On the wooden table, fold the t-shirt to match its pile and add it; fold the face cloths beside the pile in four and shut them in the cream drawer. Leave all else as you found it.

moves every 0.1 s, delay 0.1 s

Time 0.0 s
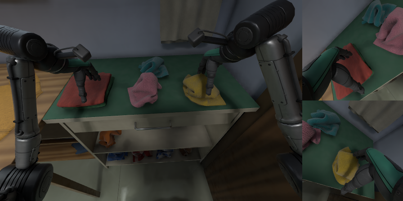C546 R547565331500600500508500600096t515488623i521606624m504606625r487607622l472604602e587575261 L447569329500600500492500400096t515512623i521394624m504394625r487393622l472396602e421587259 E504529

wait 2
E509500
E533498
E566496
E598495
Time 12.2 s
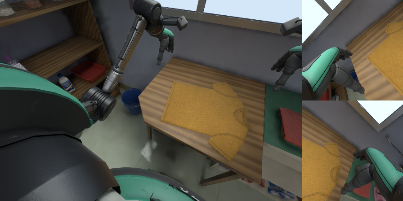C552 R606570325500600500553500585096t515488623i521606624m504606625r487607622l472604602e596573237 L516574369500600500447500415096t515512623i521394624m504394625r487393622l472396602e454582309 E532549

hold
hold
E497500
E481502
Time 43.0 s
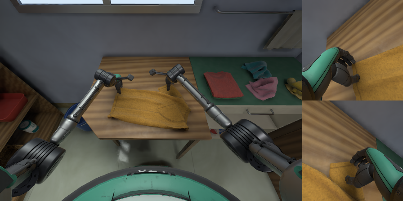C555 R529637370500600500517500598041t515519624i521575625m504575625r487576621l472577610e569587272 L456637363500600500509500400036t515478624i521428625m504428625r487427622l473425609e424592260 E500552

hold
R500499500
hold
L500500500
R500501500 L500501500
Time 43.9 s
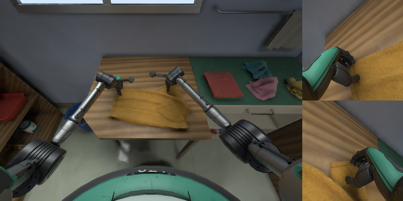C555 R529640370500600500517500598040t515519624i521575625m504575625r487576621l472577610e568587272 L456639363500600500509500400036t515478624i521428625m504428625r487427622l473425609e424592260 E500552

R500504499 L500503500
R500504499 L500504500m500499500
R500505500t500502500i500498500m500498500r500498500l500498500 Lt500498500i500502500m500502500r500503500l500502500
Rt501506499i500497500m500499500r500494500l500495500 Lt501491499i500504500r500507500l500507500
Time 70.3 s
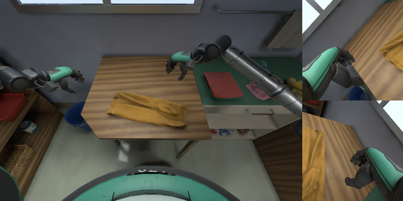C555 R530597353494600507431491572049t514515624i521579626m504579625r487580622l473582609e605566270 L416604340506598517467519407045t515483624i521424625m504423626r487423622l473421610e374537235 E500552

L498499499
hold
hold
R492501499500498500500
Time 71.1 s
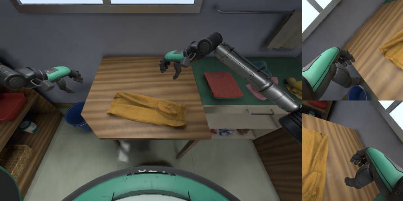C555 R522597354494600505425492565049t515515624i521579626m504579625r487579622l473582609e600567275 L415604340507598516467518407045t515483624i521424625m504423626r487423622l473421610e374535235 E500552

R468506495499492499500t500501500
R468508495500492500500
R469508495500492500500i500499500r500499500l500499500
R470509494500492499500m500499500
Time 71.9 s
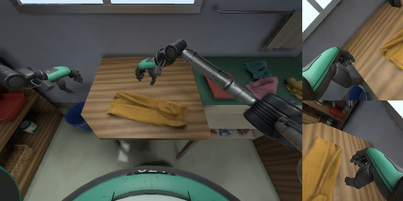C555 R495605349496600502411495546047t515516624i521578626m504578625r487578622l473580609e582570284 L415604340507598516467518407045t515483624i521424625m504423626r487423622l473421610e374535235 E500552

R471511494499492499500t500501500i500499500
R470511493500493500500e479500507
R469511492500494500500
R468513490500495499500
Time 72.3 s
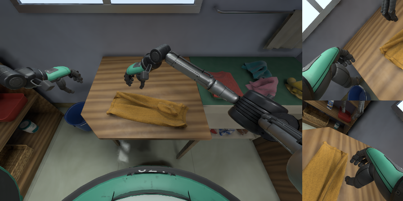C555 R482610347497600501407497536044t515517624i521576626m504577625r487578622l473579609e572571287 L415603340507598516467518407045t515483624i521424625m504423626r487423622l473421610e374535235 E500552

R466514490500495499500
R466515489500495500500
R467516489501495500500
R471517490501495499500
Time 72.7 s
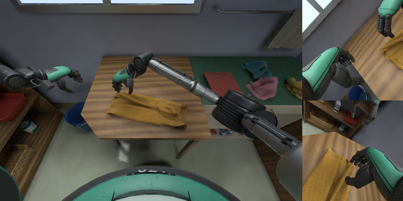C555 R467617342498600500404498528044t515517624i521576626m504577625r487578622l473579609e560571288 L415603340507598516467518407045t515483624i521424625m504423626r487423622l473421610e374535235 E500552

R474518491500495499500
R480520493500495500500
R485522494500495500500e484497500
R492525497500496500500e490494503
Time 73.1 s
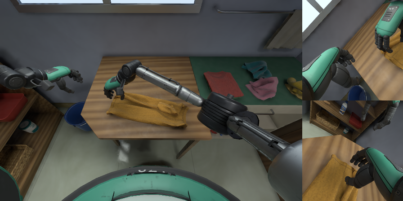C555 R457625339499600500402499520044t515517624i521576626m504577625r487578622l472579609e549572287 L415603340507598516467518407045t515483624i521424625m504423626r487423622l473421610e374535235 E500552

R498525500e494494503
R501523500e496496502
R501518500e496497501
R500510500500500500500e497499501
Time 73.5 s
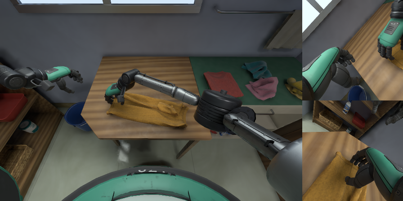C555 R455636338499600500402499518044t515517624i521576626m504577625r487578622l473579609e546570288 L415604340507598516467518407045t515483624i521424625m504423626r487423622l473421610e374535235 E500552

R500503500
R500500500
hold
hold
R502501499
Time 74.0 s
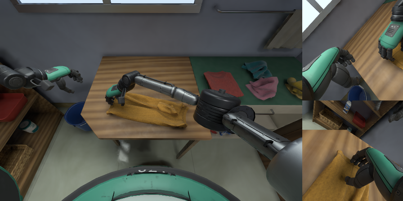C555 R455637338499600500402499518044t515517624i521576626m504577625r487578622l473579609e545569288 L415603340507598516467518407045t515483624i521424625m504423626r487423622l473421610e374535235 E500552

R503503499e503498501
hold
R501500500
hold
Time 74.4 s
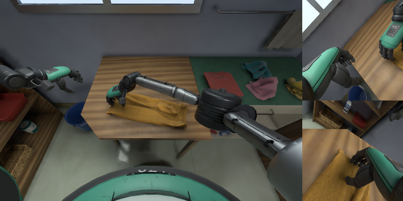C555 R456638338499600500402499518044t515517624i521576626m504577625r487578622l473579609e546569289 L415604340507598516467518407045t515483624i521424625m504423626r487423622l473421610e374535235 E500552

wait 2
R500502500
R500503500
R500503500
R500503500
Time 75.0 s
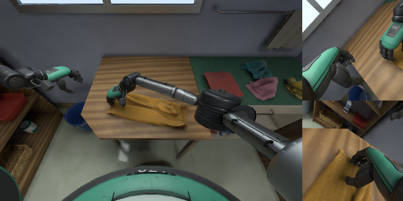C555 R456639338499600500402500518044t515517624i521576626m504577625r487578622l473579609e545569288 L415604340507598516467518407045t515483624i521424625m504423626r487423622l473421610e374535235 E500552

R500504499
R500504500
R501504500i500501500
Rt500502500i500498500m500497500r500497500l500497500
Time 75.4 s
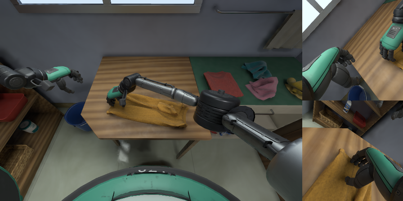C555 R456640338499600500402499518044t515517624i521576626m504577625r487578622l473579609e545570288 L415603340507598517467518407045t515483624i521424625m504423626r487423622l473421610e374535235 E500552

R501504500t501506500i500496500m500498500r500493500l500493500
Rt502519497i500490498m500495499
Rt503531492i499483496m500492498r500495500
Rt503532490i499482496m500491498r500496500l500496500
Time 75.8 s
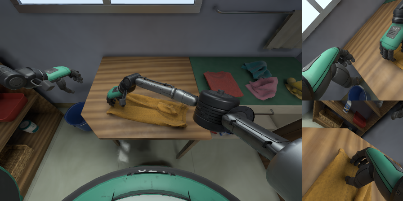C555 R456640338499600500402499518041t515518624i521574625m504575625r487573622l472575609e545570288 L415604340507598517467518407045t515483624i521424625m504423626r487423622l473421610e374535235 E500552

Ri499486497m500491498r500495500l500495500
R501503500t500505499i500493499m500495500r500493500l500493500
Rt499498502i500495500r500493500l500494500
Rt499495503i500497500m500499501l500495500
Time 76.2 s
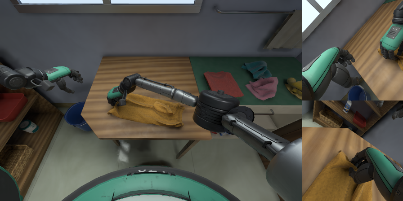C555 R456640338499600500402499518004t517544619i520561623m504564623r487566622l472568609e545570288 L415604340507598516467518407045t515483624i521424625m504423626r487423622l473421610e374535235 E500552

R502504500t499494503i500498500m500499501r500496500l500496500
Rt499494502i500499500
Rt499494502i500501501m500500501r501500500l500501500
Rt499491502i501504501m500503501r500505500l500505500
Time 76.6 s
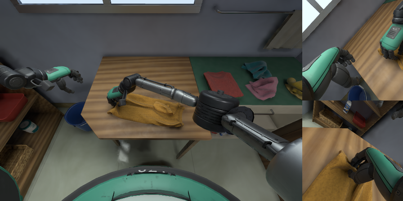C555 R456640338499600500402499518009t516538622i520560624m504563624r487560622l472562609e545570288 L415604340507598517467518407045t515483624i521424625m504423626r487423622l473421610e374535235 E500552

Rt499490502i501506501m500504501r500507500l500507500
Rt500490502i501507501m500504501r500506500l500506500
Rt500490502i500507502m500504501
Rt500496502i500502502m500499501r500498500l500498500
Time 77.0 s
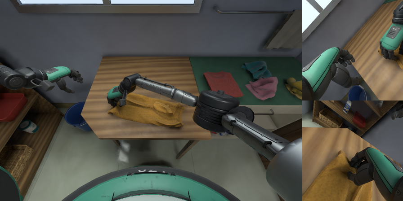C555 R456640338499600500402499518018t515531623i521564624m504566625r487567622l472569609e544570288 L415603340507598517467518407045t515483624i521424625m504423626r487423622l473421610e374535235 E500552

Rt500505500i500499500m500499500r500494500l500494500
Rt502517496i500493498m500495499
R502505499t502524491i500489496m500493497r500496500l500495500
R501504499t502522492i499489497m500493498r500498500
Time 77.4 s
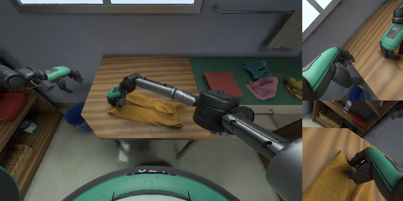C555 R456640338499600500402499518008t516539622i521561624m504563624r488562622l472564609e544570288 L415603340507598517467518407045t515483624i521424625m504423626r487423622l473421610e374535235 E500552

R501503500t503521490i499487496m500493498r500498500l500498500
Rt503522489i499486495m501493498
R502504500t503524488i500485495m501492498r500497500l501498500
Rm501492497l500498500
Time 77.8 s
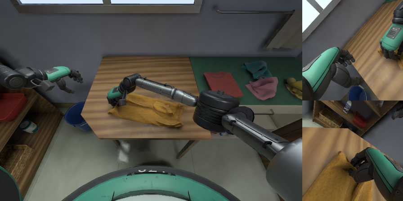C555 R456640338499600500402499518003t516543621i521560624m504561624r488560622l472562609e545570288 L415603340507598517467518407045t515483624i521424625m504423626r487423622l473421610e374535235 E500552

Rt503524487i499484494m500491497l500498500
Rt503525487i499483494r500498500l500498500
Rm500490497l500498500
hold
Rt503527486i498483493r500498499l500498500
Rm500490496
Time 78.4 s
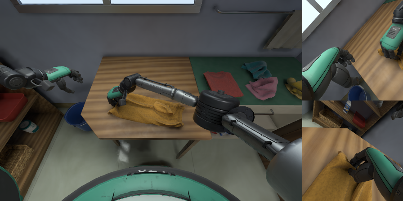C555 R456640338499600500402499518002t516542622i522559625m504560625r487556622l472557609e545570288 L415603340507598517467518407045t515483624i521424625m504423626r487423622l473421610e374535235 E500552

Ri498482493
Rr500499500
R500499500500500500500
R502496500m501490496l500499500
R504491500t503528485m501490496r500499500e509494505
R506483499i498481492
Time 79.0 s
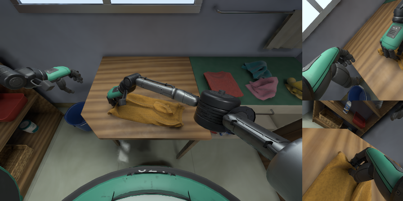C555 R456639338498600500402498518002t516542622i522559625m503559625r487555621l472556609e546570288 L415604340507598516467518407045t515483624i521424625m504423626r487423622l473421610e374535235 E500552

R508477498501500501500m501490496
R509475498
R510475498500500502500
R511475498m500490496
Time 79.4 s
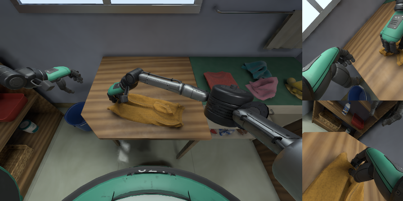C555 R459631338498600501402497518002t516542622i519559625m504559625r487554621l472556609e553567291 L415604340507598516467518407045t515483624i521424625m504423626r487423622l473421610e374535235 E500552

R513476497500500502500
R514476497500500503500r500499500
R516477497t504529485l500499500
R517479497500499502500e523492501
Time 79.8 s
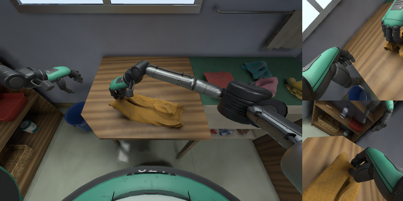C555 R464620337494600502402493518001t515542622i519559625m503558625r487554621l472556609e563565292 L415604340507598516467518407045t515483624i521424625m504423626r487423622l473421610e374535235 E500552

R518481496500500503500
R519483496500500503500i501480492
R520485496500500503500m501489495
R520486496500500503500i500479492
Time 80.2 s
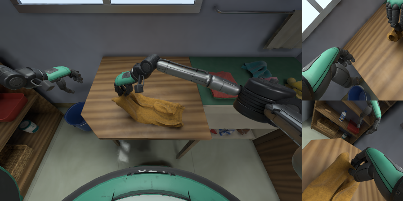C555 R472612335490599503402490517001t516543622i520560625m503559625r487553621l472555609e574562291 L415604340507598516467518407045t515483624i521424625m504423626r487423622l473421610e374535235 E500552

R521486496500500503500
R523487496500500503500r500499500
R525488496500499503500t502530484l500499500
R526489495500499503500
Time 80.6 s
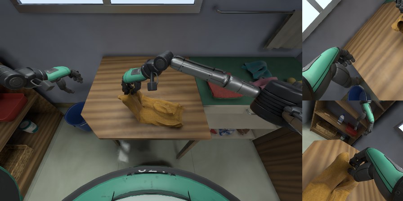C555 R480606334486599503403485518001t518543622i524559626m503558625r487553621l472555609e585562288 L415604340507598516467518407045t515483624i521424625m504423626r487423622l473421610e374535235 E500552

R525491495500500502500m501489495
R521493496500500502500i495479491r500499500
R516495497500500502500
hold
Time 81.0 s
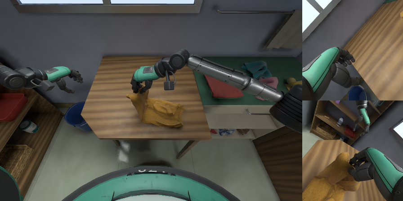C555 R491601331481598504403481517000t518543623i523560626m503557625r487552622l472554609e594561283 L415604340507598516467518407045t515483624i521424625m504423626r487423622l473421610e374535235 E500552

R502500500
R500500500
hold
hold
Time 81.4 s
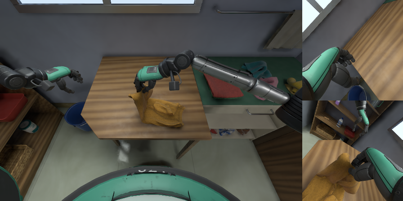C555 R494601331480598504404480517000t516544622i516560626m503556625r487551621l472554609e596561281 L415604340507598516467518407045t515483624i521424625m504423626r487423622l473421610e374535235 E500552

hold
hold
hold
hold
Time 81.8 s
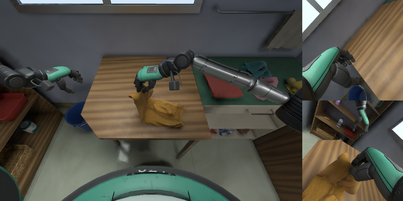C555 R494601331480598504404480517000t516544622i516560626m503556625r487551621l472554609e596561281 L415604340507598516467518407045t515483624i521424625m504423626r487423622l473421610e374535235 E500552

hold
hold
hold
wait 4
R506500499500500501500
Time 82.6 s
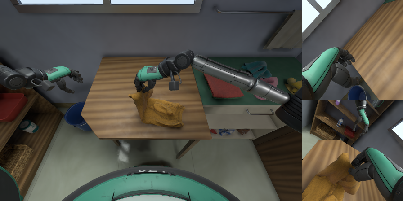C555 R494601331480598504404480517000t516544622i516560626m503556625r487551621l472554609e596561281 L415604340507598516467518407045t515483624i521424625m504423626r487423622l473421610e374535235 E500552

R513500497500500502500
R520500496500500503500e517497488
R523501496500500504500e519497485
R523502496500500504500
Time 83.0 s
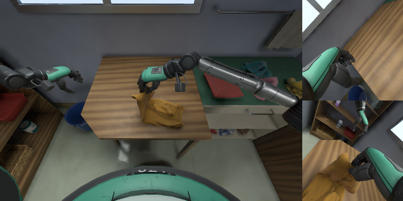C555 R497601330478598504404478517000t516544622i516560626m503556625r487551621l472554609e601560278 L415604340507598516467518407045t515483624i521424625m504423626r487423622l473421610e374535235 E500552

R523502496501500504500
R522502496501500504500
R521502496500500504500i503477491
R521504496500500504500
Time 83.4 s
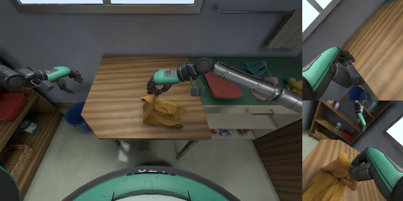C555 R508602329472596505406471517000t516544622i516560626m503556625r487551621l472554609e608560271 L415604340507598516467518407045t515483624i521424625m504423626r487423622l473421610e374535235 E500552

R520506496500500504500
R520510496500500504500m502491496
R520512496501500504500
R519515496501500503500
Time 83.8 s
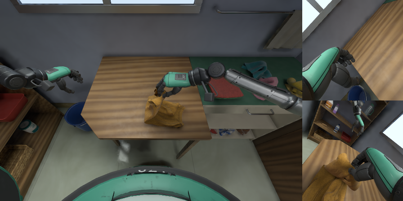C555 R515604327467594506407466517000t516544622i516561626m503556625r487551621l472554609e614561263 L415604340507598516467518407045t515483624i521424625m504423626r487423622l473421610e374535235 E500552

R518516497500500503500l500499500
R517517497500500504500
R516518497501500504500
R515518497501500504500e503503491
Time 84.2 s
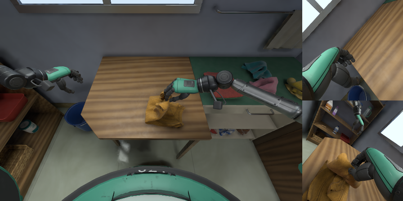C555 R524611325461592507410460516000t516544622i516561626m504556625r487551621l472553609e616562257 L415604340507598516467518407045t515483624i521424625m504423626r487423622l473421610e374535235 E500552

R514518498500500503500
R512518498500500503500
R511519497501500503500
R511521497501500503500
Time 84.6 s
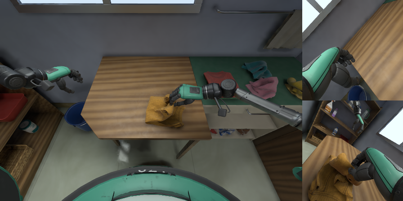C555 R530618324457590507412456516000t516544622i516561626m504556625r487551621l472553609e617564253 L415603340507598516467518407045t515483624i521424625m504423626r487423622l473421610e374535235 E500552

R510521498500500503500
R507517499500500503500
R505512500
R502507499500500501500
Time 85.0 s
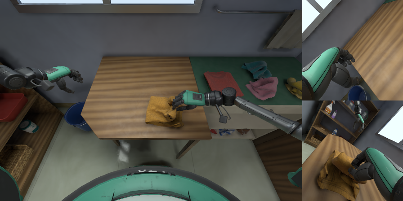C555 R534627323452588508414452515000t516544622i516561626m504556625r487551621l472553609e615568251 L415603340507598516467518407045t515483624i521424625m504423626r487423622l473421610e374535235 E500552

R501502499
hold
hold
hold
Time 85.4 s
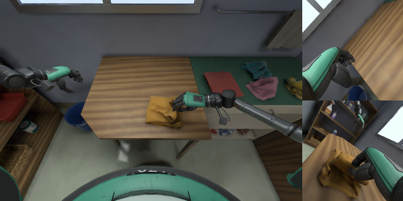C555 R535629323451587508415450515000t516544622i516561626m504556625r487551621l472553609e615570250 L415603340507598516467518407045t515483624i521424625m504423626r487423622l473421610e374535235 E500552

hold
R500503499
R501506498501501500500
R502508497
R502507497
hold
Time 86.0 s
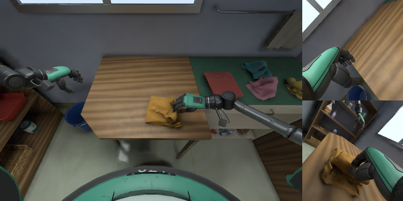C555 R535631323451587509415450515000t516544622i516561626m504556625r487551621l472553609e615570249 L415603340507598516467518407045t515483624i521424625m504423626r487423622l473421610e374535235 E500552

R500501499
R500500500
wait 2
R500499500
R500498500t502518491i504483493m501496497r500504501l500505501
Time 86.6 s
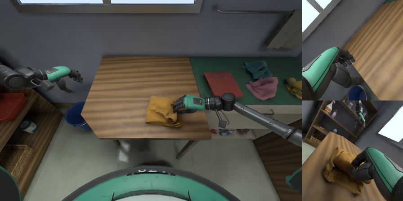C555 R536633322451587509415450515000t516544622i516561626m504556625r487551621l472553609e614571249 L415603340507598516467518407045t515483624i521424625m504423626r487423622l473421610e374535235 E500552

Rt500497499i504497498m500506499r500508500l499510501
Rt498482502i503507499m500512500r500518501l500517500
Rt497479502i501509499m500512500r500515500
Rt497480502i501510500m500509501r500509500
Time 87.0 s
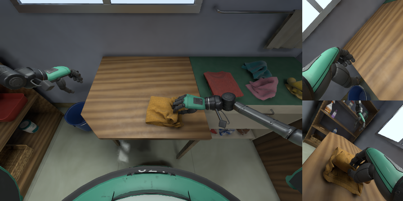C555 R536632322451587509415450515014t516535623i520563625m504564625r487564622l471566610e614571249 L415603340507598516467518407045t515483624i521424625m504423626r487423622l473421610e374535235 E500552

Rt499492501i500504501m500503501r500503499l501504500
Rt500499500
Ri500499500
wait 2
R504500499499500497500t500499500i500502500m500501499r500502500l500502500
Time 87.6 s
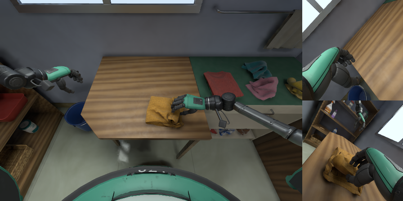C555 R536632322451587509415450515031t515524624i521569625m504570626r487569621l473572610e614571249 L415603340507598516467518407045t515483624i521424625m504423626r487423622l473421610e374535235 E500552

R508501498498500492500t500497500i500503500m500503499r500504500l500503500
R513501498498500489500t500496500i500504500m500504500r500504500l500504500
R516501497498500487500t500497500
R519500496498500488500t500498500i500502500m500502500r500502500
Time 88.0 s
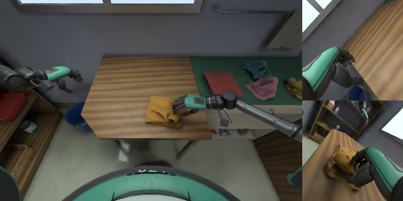C555 R539633321460591507410459516035t515521624i521572625m504572625r487573621l473575610e616567249 L415603340507598516467518407045t515483624i521424625m504423626r487423622l473421610e374535235 E500552

R519499496498500491500e508484500
R520499496498499493500m500501500e507486499
R521499496499499495500e507488497
R521500496499500495500
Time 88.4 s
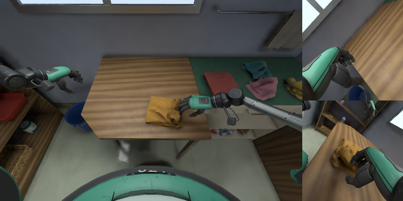C555 R548633320474596505405473517039t515520624i521574625m504574625r487575621l473576610e620561249 L415604340507598517467518407045t515483624i521424625m504423626r487423622l473421610e374535235 E500552

R520499497499500496500t500499500i500501500m500501500r500501500l500502499
R519496496500500497500
R520492496500500499500t500498500i500502500m500502500r500502500l500502500
R519486496
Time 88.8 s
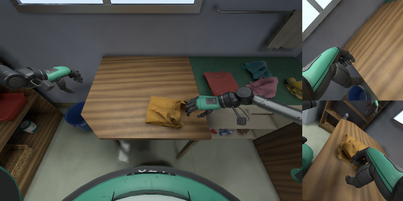C555 R557632318479598504404479517040t514519624i521575625m504575625r487575621l473577609e623556247 L415604340507598516467518407045t515483624i521424625m504423626r487423622l473421610e374535235 E500552

R517483497t501498500i500502500m500502500r500502500l500502500
R512482498l500501500
R508482499499501500500t500497500i500502500m500502500r500502500l500502500
R503482501499502499500t500498500
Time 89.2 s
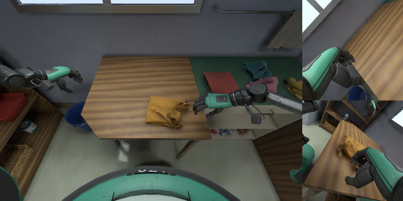C555 R564626317479598504404479517044t515517624i521577625m504577625r487577621l472579609e626550243 L415604340507598516467518407045t515483624i521424625m504423626r487423622l473421610e374535235 E500552

R500483503500503498500t500497500i500502500m500502500r500502500l500502500
R499483504500504498500i500502500r500502500
R499482506499504499500t500497500i500503500m500502500r500503500l500502500
R498482508499504499500m500502500l500502500
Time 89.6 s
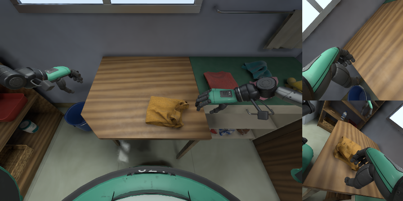C555 R565618318482598504404481521049t515515624i521579625m504579625r487579621l472581609e627546242 L415604340507598516467518407045t515483624i521424625m504423626r487423622l473421610e374535235 E500552

R498482510500504498500t500498500i500502500m500502500r500502500l500502500
R496481512500504498500t500498500i500502500m500502500r500502500l500502500
R495481514500504499500t500498500i500502500m500502500r500502500l500502500
R493481516499504499500t500498500i500502500m500502500r500502500l500502500
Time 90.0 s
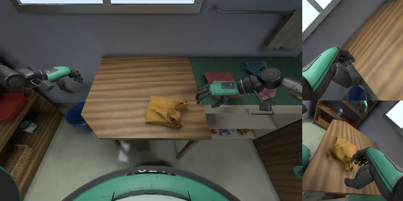C555 R564610322484599505405484527054t515512624i521581625m504581625r487582621l472584609e627544243 L415604340507598516467518407045t515483624i521424625m504423626r487423622l473421610e374535235 E500552

R492481516499504498500t500498500i500502500m500502500r500502500l500502500
R493484514500503498500m500502500
R494488510500502499500
R497494506
